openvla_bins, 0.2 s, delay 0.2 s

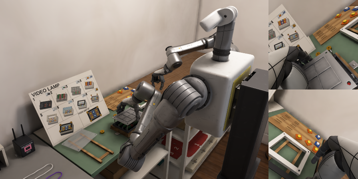R 155 -17 1612, -1 89 45, -78 -29 56, 22, tips 14 24 134, 17 77 136, 7 47 80, -11 43 72. L -24 148 1366, -1 89 45, 78 29 -55, 104, tips 9 11 132, 26 -117 132, 7 -116 134, -11 -116 130. Base. Camera 830, 1 -89 -45

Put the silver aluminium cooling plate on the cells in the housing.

128 128 128 128 128 128 54 128 128 128 128 128 128 128 128 128 128 128 128 128 127 136 132 129 126 240 129 129 128 128 128 128 128 127 128 128 128 128 128 128 128
